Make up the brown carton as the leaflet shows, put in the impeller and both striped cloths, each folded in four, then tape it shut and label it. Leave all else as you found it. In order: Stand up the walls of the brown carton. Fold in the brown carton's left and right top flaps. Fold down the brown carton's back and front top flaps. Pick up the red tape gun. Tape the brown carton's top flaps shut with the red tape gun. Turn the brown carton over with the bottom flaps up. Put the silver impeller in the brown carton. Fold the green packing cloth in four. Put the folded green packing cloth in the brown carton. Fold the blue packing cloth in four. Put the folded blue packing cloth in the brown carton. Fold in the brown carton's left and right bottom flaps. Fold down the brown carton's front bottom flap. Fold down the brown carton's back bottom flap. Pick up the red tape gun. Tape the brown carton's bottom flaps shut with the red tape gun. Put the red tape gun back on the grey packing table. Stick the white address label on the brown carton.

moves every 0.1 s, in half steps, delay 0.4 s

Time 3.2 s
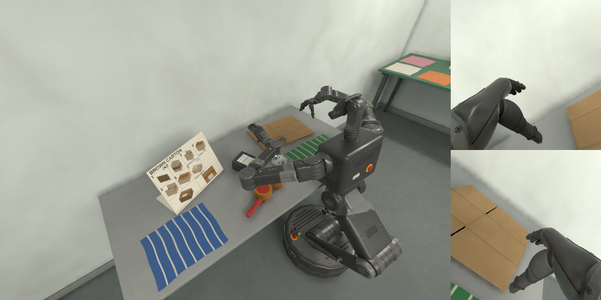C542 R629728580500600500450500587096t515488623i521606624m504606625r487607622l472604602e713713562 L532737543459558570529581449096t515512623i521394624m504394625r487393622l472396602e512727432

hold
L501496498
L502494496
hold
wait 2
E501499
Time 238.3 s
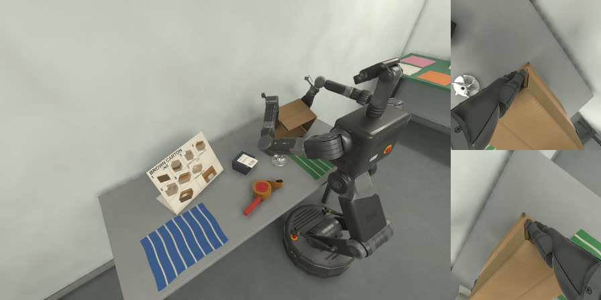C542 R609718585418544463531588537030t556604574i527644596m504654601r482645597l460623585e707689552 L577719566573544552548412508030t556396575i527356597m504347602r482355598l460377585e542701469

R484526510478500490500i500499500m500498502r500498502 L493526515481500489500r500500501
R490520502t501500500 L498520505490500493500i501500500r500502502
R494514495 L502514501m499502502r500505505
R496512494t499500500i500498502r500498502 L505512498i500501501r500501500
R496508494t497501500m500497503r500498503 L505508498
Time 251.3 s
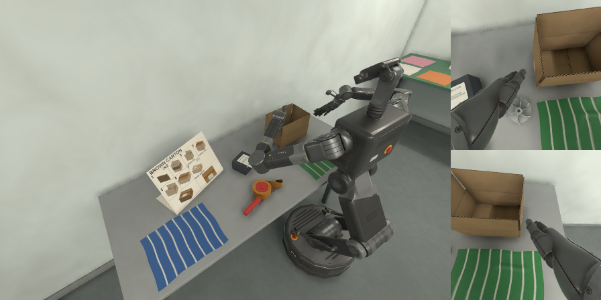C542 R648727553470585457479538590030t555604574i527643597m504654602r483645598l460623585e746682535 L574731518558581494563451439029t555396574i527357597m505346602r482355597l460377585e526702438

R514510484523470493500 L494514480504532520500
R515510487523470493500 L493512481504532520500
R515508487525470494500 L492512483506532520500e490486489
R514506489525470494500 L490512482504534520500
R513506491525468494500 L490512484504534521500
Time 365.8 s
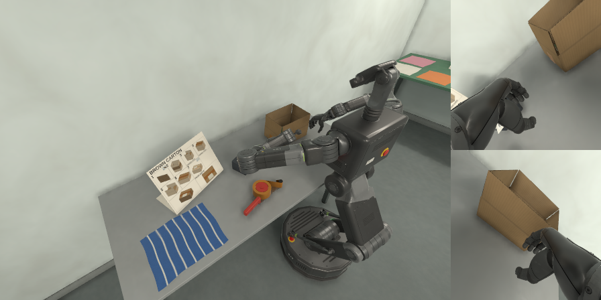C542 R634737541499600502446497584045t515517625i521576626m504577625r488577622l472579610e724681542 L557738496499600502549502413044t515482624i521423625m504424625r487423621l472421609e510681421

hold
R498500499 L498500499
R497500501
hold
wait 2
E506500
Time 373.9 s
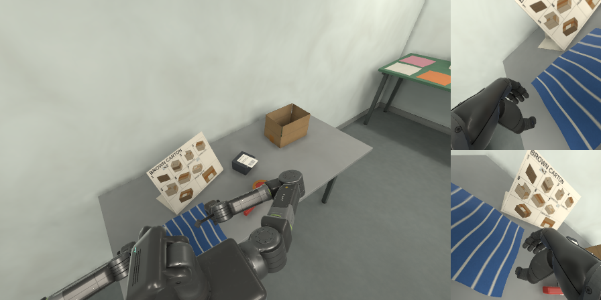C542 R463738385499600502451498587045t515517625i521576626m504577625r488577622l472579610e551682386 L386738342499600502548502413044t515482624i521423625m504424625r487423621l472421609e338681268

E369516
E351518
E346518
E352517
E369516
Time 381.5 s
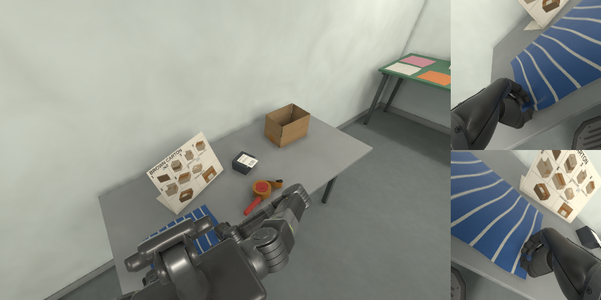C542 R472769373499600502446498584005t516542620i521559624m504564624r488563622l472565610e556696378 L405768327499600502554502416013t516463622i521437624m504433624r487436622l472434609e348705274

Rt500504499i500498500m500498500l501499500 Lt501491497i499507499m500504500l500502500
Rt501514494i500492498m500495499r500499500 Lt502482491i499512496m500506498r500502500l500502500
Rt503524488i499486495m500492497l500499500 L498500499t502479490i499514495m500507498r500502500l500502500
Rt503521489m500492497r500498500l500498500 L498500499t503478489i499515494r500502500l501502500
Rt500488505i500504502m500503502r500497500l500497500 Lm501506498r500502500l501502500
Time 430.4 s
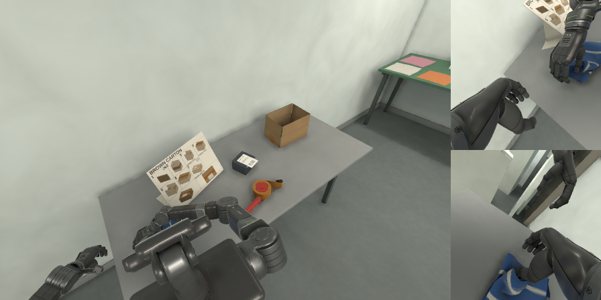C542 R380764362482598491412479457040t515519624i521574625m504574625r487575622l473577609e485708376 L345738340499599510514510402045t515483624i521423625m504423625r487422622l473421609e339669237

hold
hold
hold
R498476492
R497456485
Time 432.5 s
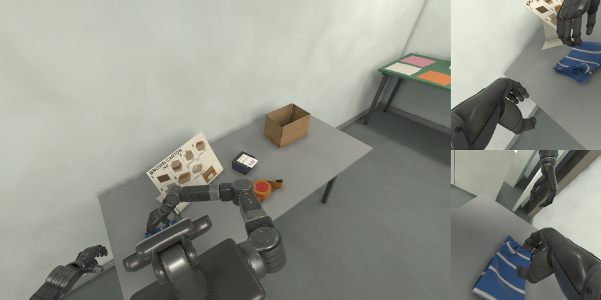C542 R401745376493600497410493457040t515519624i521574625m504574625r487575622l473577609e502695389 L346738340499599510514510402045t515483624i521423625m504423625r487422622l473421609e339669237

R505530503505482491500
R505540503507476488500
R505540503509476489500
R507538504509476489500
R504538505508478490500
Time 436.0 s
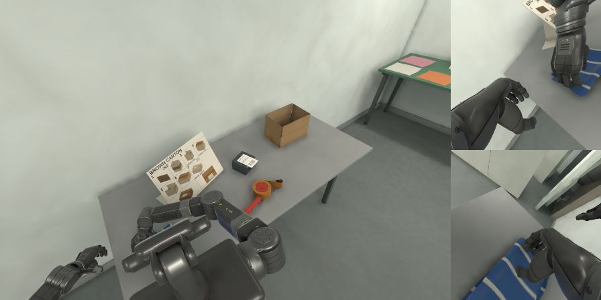C542 R384760358512599510424515436040t515519624i521574625m504574625r487575622l473577609e471696376 L345738340499599510514510402045t515483624i521423625m504423625r487422622l473421609e339669237

R518482517497508505500
R534468534492516510500
R544458549491522511500
R546460548491520511500
R554476555493518512500
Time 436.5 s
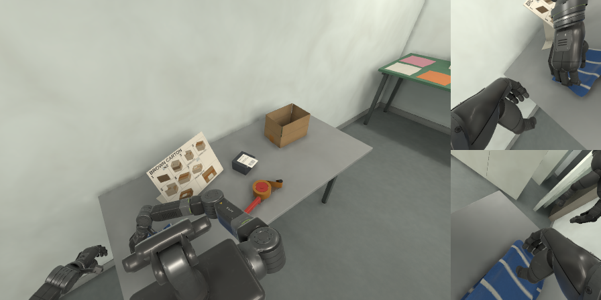C542 R383758357510599509424514436040t515519624i521574625m504574625r487575622l473577609e472695376 L345738340499599510514510402045t515483624i521423625m504423625r487422622l473421609e339669237

R563494560493516512500e585506528
R569506565492516510500
R569506565495516509500
R569508565495516509500
R566506562495514509500
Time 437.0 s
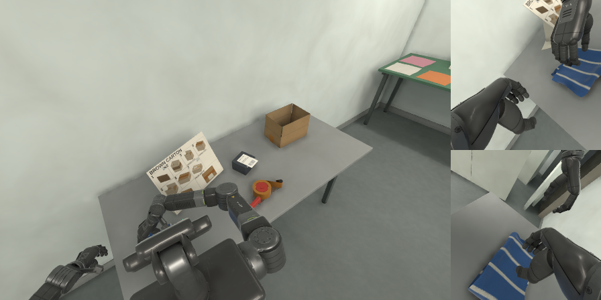C542 R392750367502600502415503448040t515519624i521574625m504574625r487575622l473577609e488695385 L346738340499599510514511402045t515483624i521423625m504423625r487422622l473421609e339669237

R546504541496510507500
hold
hold
hold
hold
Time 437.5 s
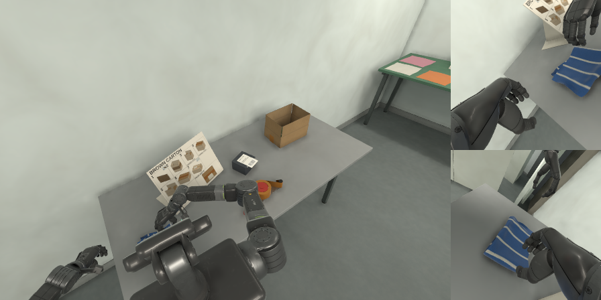C542 R408752383494600498409494459040t515519624i521574625m504574625r487575622l473577609e509698389 L346738340499599510514510402045t515483624i521423625m504423625r487422622l473421609e339669237

R498518492500498500500
R495538484
R492552477501498498500
R491548479501498498500
R493538484
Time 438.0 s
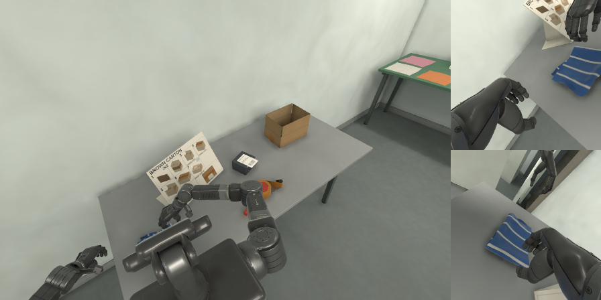C542 R410752385493600497408492461040t515519624i521574625m504574625r487575622l473577609e511698389 L345738340499599510514510402045t515483624i521423625m504423625r487422622l473421609e339669237

R497528494e489508494
R499522497
R501518498
R499520497
R501518498t500502500i500498500m500499500r500499500l500498500
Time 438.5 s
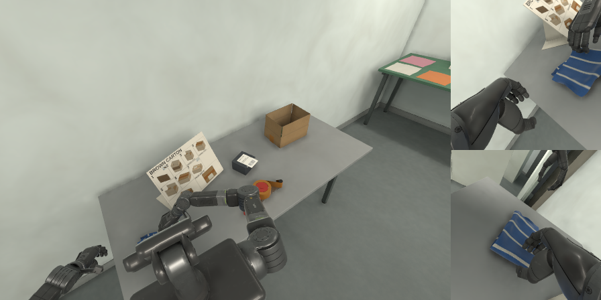C542 R408763381494600497409493460040t515519624i521574625m504574625r487575622l473577609e508704386 L345738340499599510514510402045t515483624i521423625m504423625r487422622l473421609e339669237

R501512498t501505500i500497500r500494500l500494500
R503506499t501513498i500494499m500498500
Rt502523495i499489498m500495499l500496500
R501504498t502525493i499488497m500493498r500498500l500497500
R501502498499500502500t502520493i500488497m500492498r500497500l500496500
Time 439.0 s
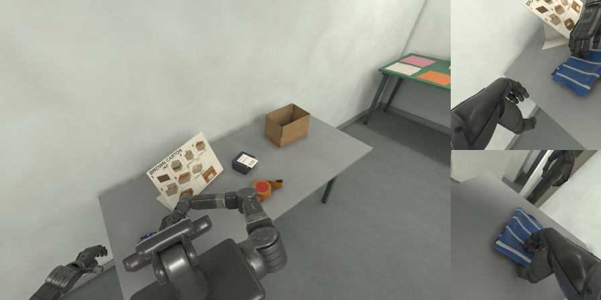C542 R407768381494600497409493460040t515519624i521574625m504574625r487574622l473577609e507705385 L346738340499599510514510402045t515483624i521423625m504423625r487422622l473421609e339669237

Rt501511497m500494499r500495500l500495500
R503500499499500502500t500504500i500494499r500495500l500496500
R503500499499500502500t500502500m500497500r500496500l500496500
R503500499499500502500t500501500i500495499r500496500l500497500
R503500499499500502500t500501500i500495499m500497500l500497500
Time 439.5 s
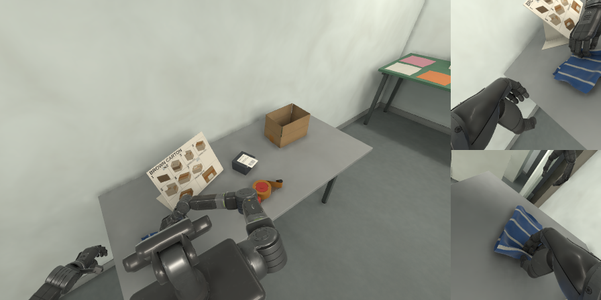C542 R407768381493600497409493460005t517544618i520561623m504566623r487568622l472569609e506706384 L345738340499599510514510402045t515483624i521423625m504423625r487422622l473421609e339669237

R503500499499500502500
R503502499499500502500t500501500m500498500r500498500l500498500
R503502499499500502500t500499501i500497500
Rt499497502i500498500m500500501
Rt499495502i500499500r500499500l500499500
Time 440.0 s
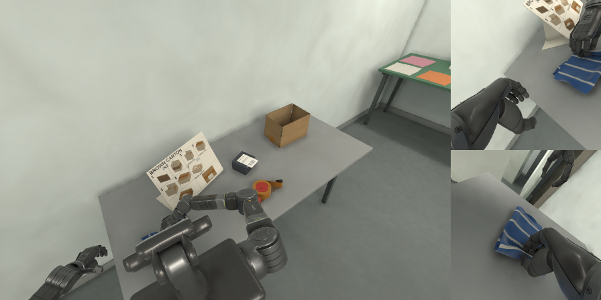C542 R407768380492600497409491460003t516543620i521561624m504563623r487561622l472563609e507706384 L345738340499599510514511402045t515483624i521423625m504423625r487422622l473421609e339669237

Rt499495502r500498500l500498500
Ri500501501
Rt500496501
hold
Rt500501500i500499500m500499500r500499500
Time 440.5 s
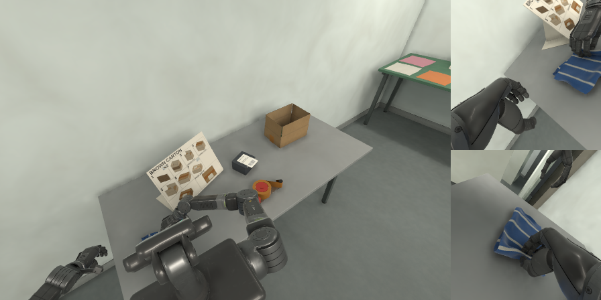C542 R407768380490599496409490460006t516540622i521559624m504562624r487559622l472561609e507707384 L346738340499599510514511402045t515483624i521423625m504423625r487422622l473421609e339669237

R503502499t501507498i500497499m500498500
R503504499501500498500t502516494i500492497m500496499
Rt503525488i499486494m501493497l500499500
R502502501t504525488i499485494m501492497r500499500
R503502499501500498500
R500504500
R500504500501500498500t504524488i500483494m500492498r500498500l500498500
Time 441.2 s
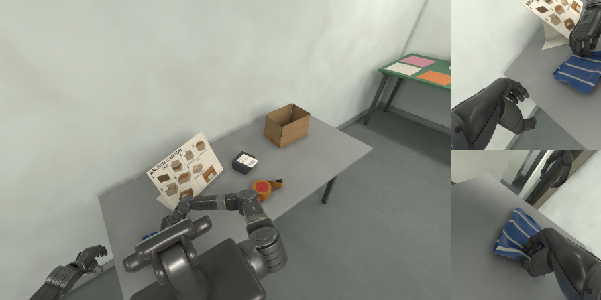C542 R406768380491599496409490460003t515540622i521558624m504560624r487557622l472559609e507707384 L345738340499599510514510402045t515483624i521423625m504423625r487422622l473421609e339669237

Rm500492497
R503504499t504525487i499483493
Rt503526487i498482493m500492497r500498500l501498500
hold
hold
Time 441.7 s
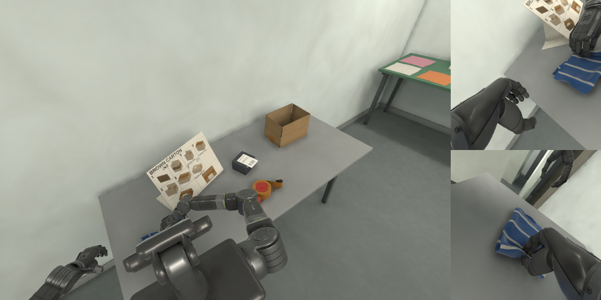C542 R406768380491600497409491460001t515543621i521558624m504558624r487556622l472558609e506707384 L346738340499599511514511402045t515483624i521423625m504423625r487422622l473421609e339669237

Rt504527486m501491496r500498499l500499500
Ri498482492
R503504499m500491496
R503496499
R501486498
R498478499i500481492
R496472498t504527486
R496466498
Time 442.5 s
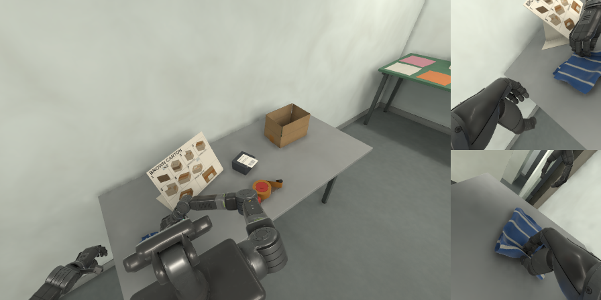C542 R406768380491600497409491460000t515542622i520558625m505557625r487553622l473554609e506706384 L346738340499599511514511402045t515483624i521423625m504423625r487422622l473421609e339669237

R496458495
R493454496m501491496
R493454496
R493456496e491474513
R491454495
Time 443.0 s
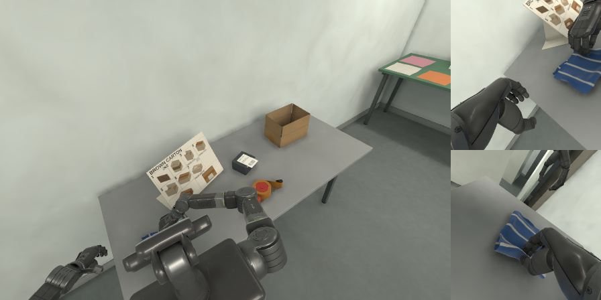C542 R405764380492600497409491460000t515542622i520558625m504557625r487553622l473554609e506704385 L345738340499599510514510402045t515483624i521423625m504423625r487422622l473421609e339669237

R488450493500498500500
R483442489
R479438488499496502500
R479438488499496502500
R479438488499496502500
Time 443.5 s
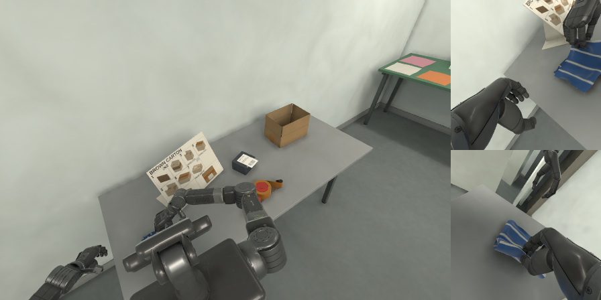C542 R403753379492600497409491460000t515542622i520558625m504557625r487553622l473554609e505699388 L345738340499599510514510402045t515483624i521423625m504423625r487422622l473421609e339669237

R481436489499496502500
R481434489499496502500
R482430490498496504500
R484426491e480464507
R484424491498498504500e478462506
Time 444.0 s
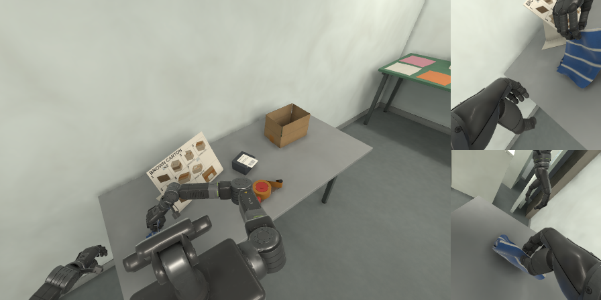C542 R398739376491600496410490457000t515542622i520558625m504557625r487553622l473554609e500693390 L345738340499599510514510402045t515483624i521423625m504423625r487422622l473421609e339669237

R482424490498496504500e477462504
R484428491498496504500
R489448494
hold
hold
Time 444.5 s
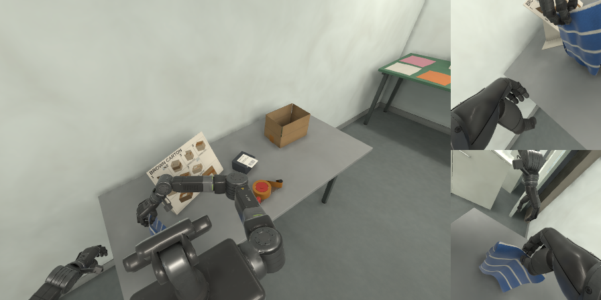C542 R393722374489599495411488455000t515542622i520558625m504557625r487553622l473554609e495686391 L345738340499599510514510402045t515483624i521423625m504423625r487422622l473421609e339669237

hold
hold
hold
hold
hold
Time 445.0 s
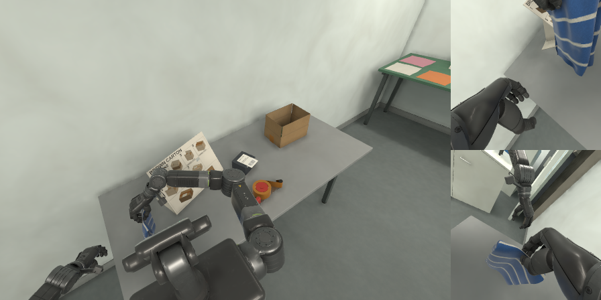C542 R390713373488599494412487454000t515542622i520558625m504557625r487553622l473554609e492681391 L345738340499599510514510402045t515483624i521423625m504423625r487422622l473421609e339669237

hold
hold
hold
R516462509499500502500 L504486497
R528428520498498504500 L505474496
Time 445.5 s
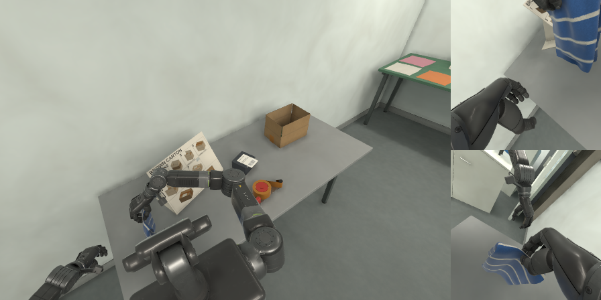C542 R390713373488599494412487454000t515542622i520558625m504557625r487553622l473554609e492681391 L345738340499599510514510402045t515483624i521423625m504423625r487422622l473421609e339669237

R536404529499498506500 L506466497
R537406527497498505500 L506466497
R537406527497498505500e524458511 L506468497
R536408529497498505500 L505468496
R536420534t504527486 L504468497
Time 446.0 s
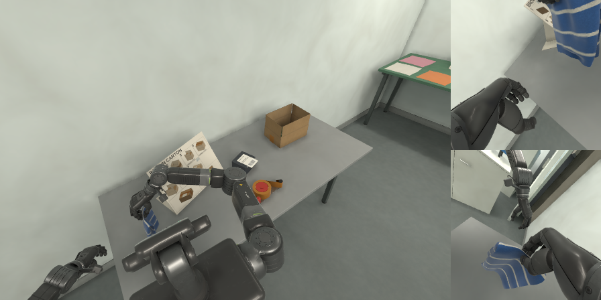C542 R392707375487599493413485453000t515542622i520558625m504557625r487553622l473554609e494679392 L345736339499599510514510402045t515483624i521423625m504423625r487422622l473421609e339668236

R536432538498500504500 L504468497
R538440544497500505500 L505470498
R538442544497500505500 L506472497
R538444544497500505500r500499500 L506470497
R538446544 L505470496
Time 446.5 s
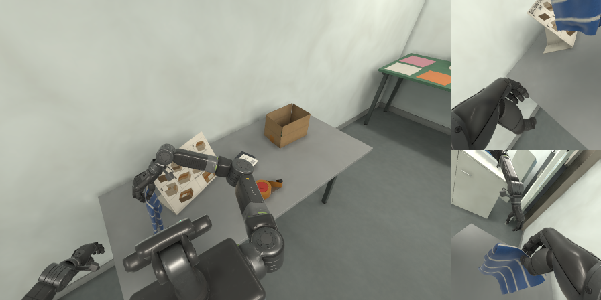C542 R400685382483598491414481452000t515543622i520558625m504557625r487553622l473554609e500670395 L346729339499599510514510402045t515483624i521423625m504423625r487422622l473421609e340667234

R537458550 L504474497
R536472559 L504476497
R536482563e509480500 L505478498
R535484565 L505478498
R536482563500500500500 L505480498
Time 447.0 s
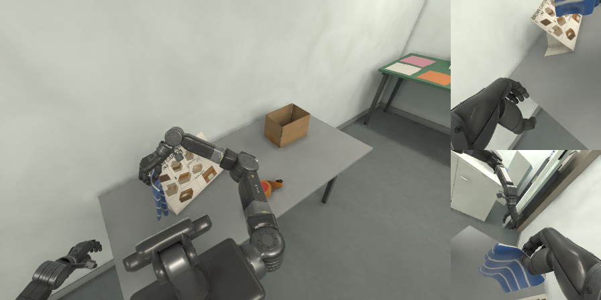C542 R409672393479597489415476453000t515543622i520558625m504558625r487552622l473554609e504665396 L347722338499599511514511402045t515483624i521423625m504423625r487422622l473421609e341666232

R533484557 L504480497
R523488538 L504486497
hold
hold
R504498497 L501496498
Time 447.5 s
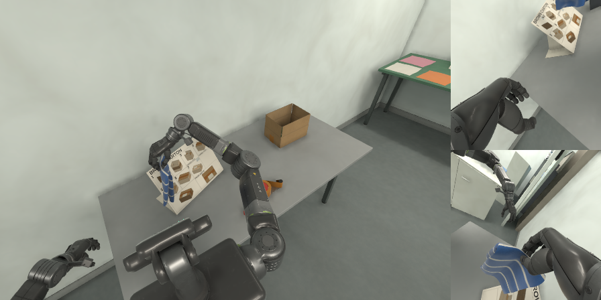C542 R417667408479597489415476453000t515543622i520558625m504557625r487552622l473554609e506661396 L347717338499599510514510402045t515483624i521423625m504423625r487422622l473421609e341665231

hold
hold
hold
L504498500
L506498501
